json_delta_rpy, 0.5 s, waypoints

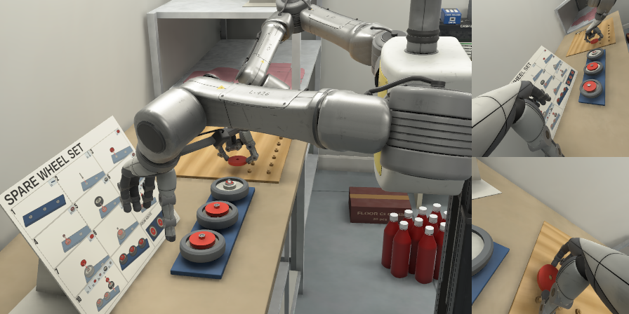R 503 -205 43, -2 0 -100, 98 -21 -2, 33, tips 14 17 125, 16 84 125, 7 48 72, -11 45 64. L 501 443 231, 0 0 -100, -71 70 0, 104, tips 9 10 133, 25 -112 135, 6 -113 135, -11 -113 131. Base. Camera 186 1227 708, 20 -89 -41, -98 -20 -4

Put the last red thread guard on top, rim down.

{"right": {"position": {"x": -9.6, "y": 116.6, "z": 38.6}, "rotation": {"roll": 0.1, "pitch": 0.4, "yaw": 8.6}, "grip": 0.18, "thumb": {"thumb_x": -0.3, "thumb_y": 4.3, "thumb_z": -0.6}, "index": {"index_x": 0.8, "index_y": -4.2, "index_z": -0.4}, "middle": {"middle_x": 0.0, "middle_y": 0.0, "middle_z": -0.1}, "ring": {"ring_x": 0.0, "ring_y": -0.3, "ring_z": 0.6}}, "left": {"position": {"x": -0.2, "y": 0.3, "z": -0.4}, "rotation": {"roll": -0.1, "pitch": 0.0, "yaw": 0.0}}, "base": {"forward": 0.0, "left": -0.2, "turn_left": 0.0}}
